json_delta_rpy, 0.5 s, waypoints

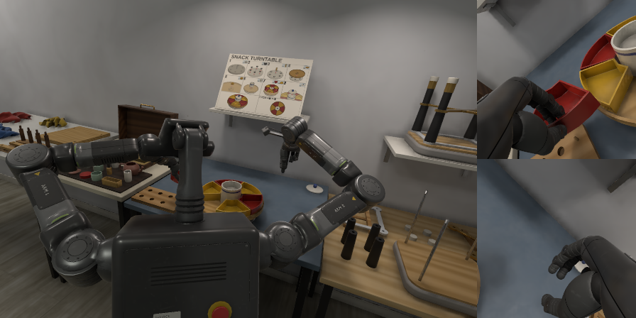R 541 -388 192, 0 0 -100, 92 -38 0, 29, tips 15 24 124, 24 69 125, 6 69 125, -10 41 66, -21 40 59. L 551 33 140, 18 -13 -98, -79 57 -22, 0, tips 15 -40 123, 24 -53 125, 6 -54 124, -10 -43 55, -22 -42 51. Base. Camera -362 3 594, 91 -20 -37, -18 -98 8

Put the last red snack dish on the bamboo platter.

{"right": {"position": {"x": 0.0, "y": 0.1, "z": 0.1}, "thumb": {"thumb_x": -0.3, "thumb_y": -0.7, "thumb_z": -0.1}, "index": {"index_x": 0.0, "index_y": 0.1, "index_z": 0.0}, "middle": {"middle_x": 0.0, "middle_y": 0.1, "middle_z": 0.0}, "ring": {"ring_x": -0.1, "ring_y": -0.1, "ring_z": -0.2}, "little": {"little_x": 0.3, "little_y": 0.0, "little_z": 0.1}}, "left": {"position": {"x": -83.7, "y": -65.6, "z": -18.9}, "rotation": {"roll": -0.1, "pitch": -0.1, "yaw": -24.7}, "thumb": {"thumb_x": 5.9, "thumb_y": -37.3, "thumb_z": -22.1}, "index": {"index_x": -6.4, "index_y": 24.0, "index_z": -13.4}, "middle": {"middle_x": -1.9, "middle_y": 22.8, "middle_z": -15.0}, "ring": {"ring_x": -0.3, "ring_y": 0.6, "ring_z": 0.3}, "little": {"little_x": 0.4, "little_y": 0.0, "little_z": -0.1}}, "base": {"forward": 0.0, "left": -0.1, "turn_left": 0.0}}
